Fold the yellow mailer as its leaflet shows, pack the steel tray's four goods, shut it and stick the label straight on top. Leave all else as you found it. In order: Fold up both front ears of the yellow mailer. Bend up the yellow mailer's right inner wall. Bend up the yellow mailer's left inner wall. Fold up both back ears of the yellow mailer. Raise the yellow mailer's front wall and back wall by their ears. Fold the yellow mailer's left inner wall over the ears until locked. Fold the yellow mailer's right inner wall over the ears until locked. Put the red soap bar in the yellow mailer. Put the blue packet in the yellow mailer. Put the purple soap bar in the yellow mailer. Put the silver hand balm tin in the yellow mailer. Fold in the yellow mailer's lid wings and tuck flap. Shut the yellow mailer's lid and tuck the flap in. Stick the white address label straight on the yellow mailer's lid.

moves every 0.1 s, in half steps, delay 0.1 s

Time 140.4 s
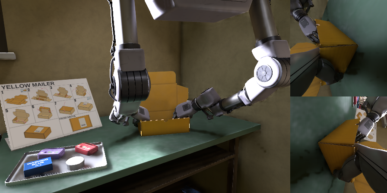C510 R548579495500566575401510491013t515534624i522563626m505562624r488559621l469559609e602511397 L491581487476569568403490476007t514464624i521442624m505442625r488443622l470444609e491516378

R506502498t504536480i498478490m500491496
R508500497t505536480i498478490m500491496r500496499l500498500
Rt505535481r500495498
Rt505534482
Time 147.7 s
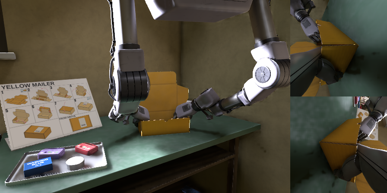C510 R548581497500568574401511491007t515535624i521557625m505558624r488556621l470556609e602512400 L491581487475571566404489476004t514461623i521443624m505443624r488443621l470445609e491516379

R495518498
R495520498
R494522496
hold
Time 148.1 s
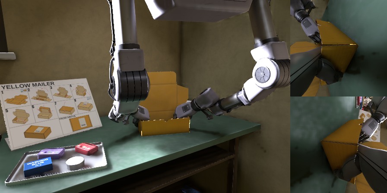C510 R548581497500566575402514488008t515535624i521558625m505559625r488556621l470556609e602512400 L491581487475571566404489476003t514461623i521443624m505443624r488443621l470445609e491516379

hold
hold
R496512495t501507498i500498499m500499499 L506500500509500501500t505466482i499517492m500509496l500502500
R495504493501506508500t501508498i500497499 L508498497516502503500t504473487i499513494m500507497r500503499l500501500
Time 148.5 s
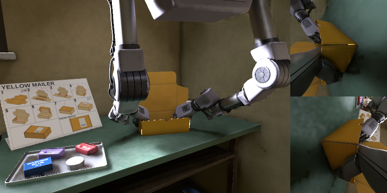C510 R548581497500566575402514488008t515535624i521558625m505559625r488556621l470556609e602512400 L491581487475571566404489476003t514461623i521443624m505443624r488443621l470445609e491516379

R490502491501504510500 L502498489514498504500t502480492i499509497m500505498r500502499
R481502490502500512500 L496500478509494501500t501483494i500506498m500503499r500501500
R470502487506490506500 L487502464507490502500t501486495i500505498m500502499
R461502480507486502500 L479504452505486502500t501488496i500504499r500501500l500499500
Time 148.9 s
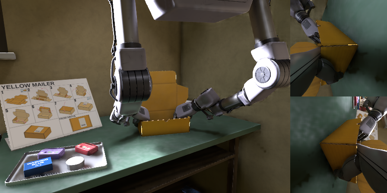C510 R547581496497568573401510487008t514535624i521556625m505558624r488556621l470556609e602512400 L490581486473568568404490473005t514463624i521443624m505443625r488443621l470445609e492516376

R455504474506486500500i500499499 L473504442505484502500t501489496i500503499m500501499
R454504472504484499500 L472504438505482502500t501490497i500502500l500500499
R451504469504484499500 L473506435505482502500t501491497i500502499m500501500l500501500
R451506469504484501500 L473506435505482502500l499500500
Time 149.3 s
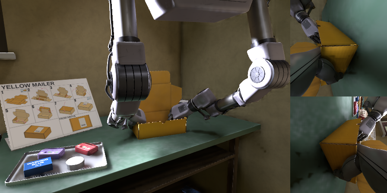C510 R539581493488567573404510474008t515534624i521556624m505558624r488556621l470556609e598513400 L484581475465568565408490461006t514463624i521442625m505442624r488443622l470445609e492513366

R453506470503486501500 L474506439503482503500t501491497i500501499m500501500
R458506470502488499500 L478504444503484503500t501492498
R465506474504490499500i500499500 L484504455505488502500
R473506478504494499500 L491504467506492504500
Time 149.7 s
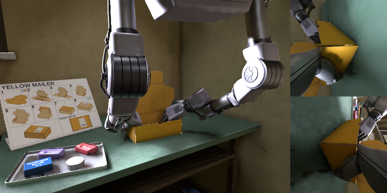C510 R531581489479567571407510463008t515534624i521556624m505558624r488556621l470556609e593513400 L478581464458568560414490450007t514464624i521442624m505442625r488443622l470444609e491509357

L495504480
R488506485 L499504485
R491506486503502501500
hold
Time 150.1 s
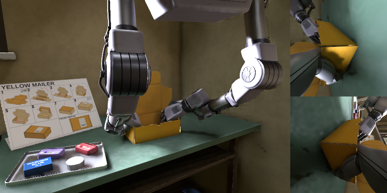C510 R529581488477567571409510461008t515534624i521556624m505558624r488556621l470556609e592513400 L477581462456568558415490448007t513464624i521442624m505442625r488443622l470444609e491508354

hold
R495502487501500502500t500507498 L501500491506504500500t501494498i500501500m500501500
R495498487499498504500t500502499 L500496489508506497500t500498500m500501500r500501500
R498496488498496507500t500499500i500501500 L499492490509508495500t501500500i500499500m500499500r500499500
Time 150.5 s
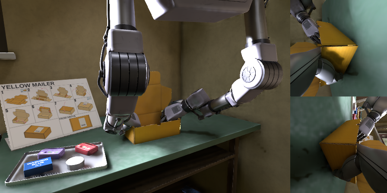C510 R528580488475567569409508459008t515534624i521556624m505558624r488556621l470556609e592513400 L477581461458569559415491449007t513464624i521442624m505442625r488443622l470444609e490508354

R502494493496496508500m500501500r500501500l500501500 L499490496510508492500t501500500l500499500
R502492499496496508500i500502500m500502500r500502500l500502500 L498490501508508493500t500500499i500498500m500498500r500498500l500498500
R503492501496494506500i500501500m500501500r500501500l500501500 L499488498504506494500t500498499i500501500m500501500r500501500l500499500
R505488496494494502500t500499500i500502500m500502500r500502500l500502500 L502480493497504492500t500500499i500499500m500499500r500498500l500499500
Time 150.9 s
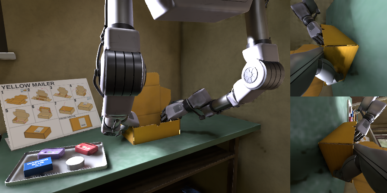C510 R528579486469568566410502456011t515532625i521557624m505560624r488557621l470557609e593513401 L477579460464569563412497453010t513466624i522441624m505441625r488442622l470443609e489507353

R506480494491496499500t500494499i500505500m500505500r499506500l499506500 L505472490492502490500t500504500i500495500m500495500r500495500l499496500
R508468487483498495500t500491500i501510501m500510501r499510500l498512500 L509462482485502488500t501510500i501490501m500491500r499490500l499493500
R510458481478500491500t500490500i501512501m500511501r499510500 L510454480478502487500t501513500i501487501m500488500r499490500l497488500
R512454481475500490500t500494500m500507501r499509500l498508500 L507452478475502483500t501509500r499491500
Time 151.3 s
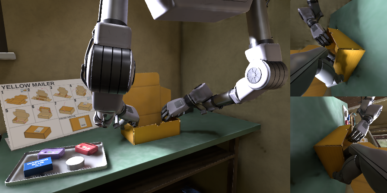C510 R530574484469575559411500454025t515526624i522565625m505567625r488565621l468566610e596513401 L479572457471576558411500454023t514472624i522434625m505435625r488435622l469438609e483505349

R512456485474500492500t500501500i500501500m500499500r500502500l500502500 L501454478476502481500t501500500i500499500m500499500r500499500l499496500
R516456490470498494500t500499500i500502500m500501500r500503500l499504500 L500452481477502476500t501500500i500499500m500499500r500498500l499496500
R516456492468498494500t500496500i500505500m500504500r500505500l499506500 L496452482476502475500t500503500i500496500m500496500r500495500l499494500
R517456494466498495500t500493500i501508500m500508500r499508500l498508500 L490454482475500473500t500508500i501492500m500492500r499491500l498491500
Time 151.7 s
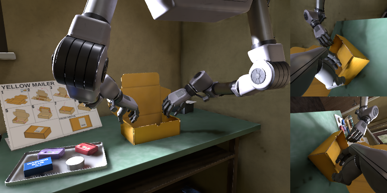C510 R533564480474587542411496454033t515523624i523570625m505571625r487571621l467571610e601514403 L479562452484589543411506455033t515477624i523429625m505429625r487430622l467429609e470502346

R517460494466496495500 L476458481475496473500t500502500i500499500m500499500r500498500l500498500
R523466494468494492500 L454468478479488476500t500503500i500499500m500498500r500498500l500498500
R527470493469494492500m500501500l500500499 L430478476482480479500t500505500i500496500m500496500r500496500l499496500
R528480490474494492500t500496500i500503500m500503500r500503500l499503500 L414490473483474483500t500509500i501491500m500491500r499491500
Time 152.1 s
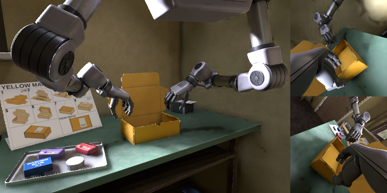C510 R538556478477595520412489453046t515517624i523577625m505578625r486578621l465578610e605515413 L473554447499596527415514448042t515482624i523424625m505425625r487424622l466424609e451496347

R531486491478492491500t500493500i501506500m500506500r499507500l499506500 L403494473485472486500t500509500i501491500m500491500r499491500l499494500
R535492492480490490500t500492500i501507500m500507500r499507500l499504501 L401498473485470488500
R535494492480488490500l499503500 L401498473486470490500i500498500
R535496490481490490500l499503500 L415498477488474491500l499497500
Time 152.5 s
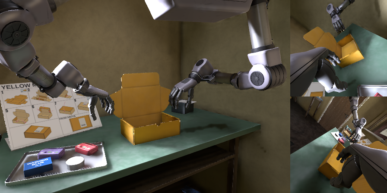C510 R545553475483598502415486449059t515510624i524584625m505584625r486584621l464583610e609515420 L453553441506599516430515430061t515491624i524415625m505415625r486415622l464417609e432480346

R529496492486492490500 L434500481491480493500
R519500493492494494500 L462502488495488498500
R508500497 L483502495498494501500
hold
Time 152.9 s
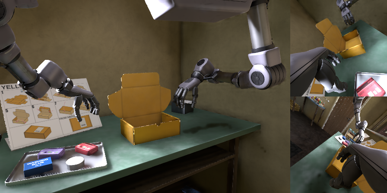C510 R550553473488599493417486446062t515508624i524585625m505585625r486585621l464586610e612515425 L441552437509599511440514421062t515492624i524414625m505415625r486414622l464414609e423468347

R500500500499500498500
L502500499500500500500
hold
hold
hold
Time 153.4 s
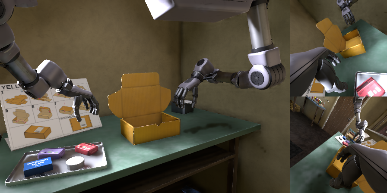C510 R550553473489599492417486446062t515508624i524585625m505585625r486585621l464586610e612515425 L441552437508599511440514421062t515492624i524414625m505415625r486414622l464414609e422468347

R499500503
L498500501
R499500503
hold
hold
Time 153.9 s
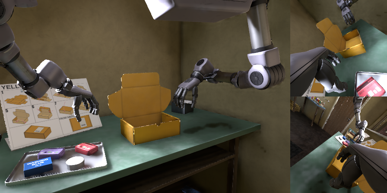C510 R550553473489599492417486446062t515508624i524585625m505585625r486585621l464586610e612515425 L440552437508599511440514421062t515492624i524414625m505415625r486414622l464414609e422468347

hold
B496497499
B486490496
L504502499 B474481492
B466474489
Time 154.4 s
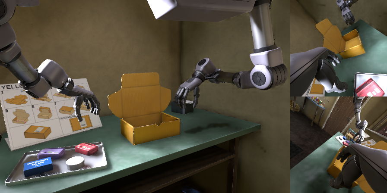C510 R553553471488599493417486447062t515508624i524585625m505585625r486585621l464586610e614515424 L443552436508599511440514421062t515492624i524414625m505415625r486414622l464414609e424468346

B466474490
B474480492
B487490496
hold
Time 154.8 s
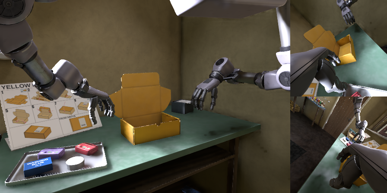C510 R570553460488599493415486449062t515508624i524585625m505585625r486585621l464586610e628515412 L459553429509599511438514423062t515492624i524414625m505415625r486414622l464414609e437468340

hold
hold
hold
hold
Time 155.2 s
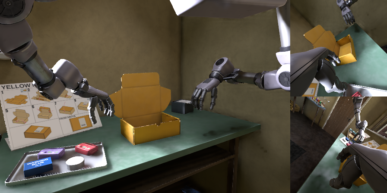C510 R569553461488599493415486449062t515508624i524585625m505585625r486585621l464586610e629515411 L458553429509599511438514423062t515492624i524414625m505415625r486414622l464414609e437468339

hold
L483512495497496503500t500501500i500499500m500499500r500499500l500499500
L468526488493492505500t500504500i500496500m500496500r500496500l499497500
L453538481489488506500t500505500m500495500r500495500l499497500
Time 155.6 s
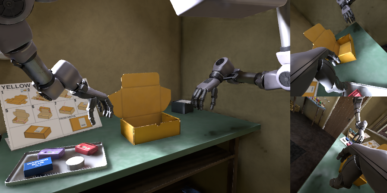C510 R569553461488599493415486449062t515508624i524585625m505585625r486585621l464586610e629515411 L456554428507599509439512422063t515492624i524414625m505414625r486414622l464413609e437468339

L445542477488486508500i500497500l499498499
L455536474488488508500
L469528473490490508500
L483516481
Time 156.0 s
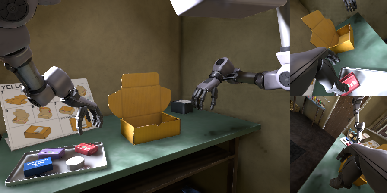C510 R569553461488599493415486449062t515508624i524585625m505585625r486585621l464586610e629515411 L446562423502600502446502416071t515497624i524410625m505410625r485410622l464413610e438470339

L493506492
hold
L500500500
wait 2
L498528501t500501500i500499500m500499500r500499500l499495499
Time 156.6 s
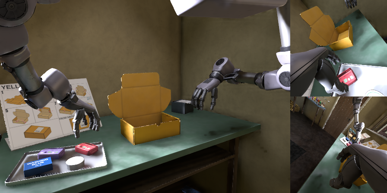C510 R569553461488599493415486449062t515508624i524585625m505585625r486585621l464586610e629515411 L444564421500600500447500415072t515497624i524410625m505410625r485409622l464414610e438469339

L496558501500498500500
L501564502i500499500
L501556502
L497548499
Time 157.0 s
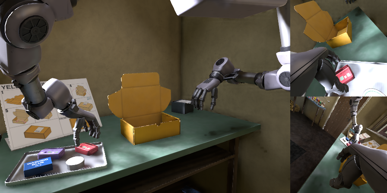C510 R569553461488599493415486449062t515508624i524585625m505585625r486585621l464586610e629515411 L444573421501600500448501415073t515497624i524410625m505409625r485409622l463409608e446481340

L497542499
L500526500
hold
hold
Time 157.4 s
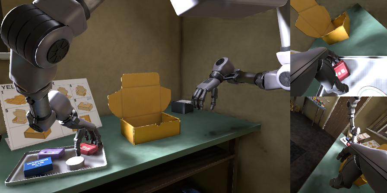C510 R569553461488599493415486449062t515508624i524585625m505585625r486585621l464586610e629515411 L444582421500600500448501415073t515498624i524409625m505409625r485409622l463409608e452489342

Lt500497500i500502500m500502500r500502500l501505501
Lt500493500i500505500m500505500r500505500l502508501
Lm500505500
L500500500t500494500i500505500m500505500r500505500l501505500
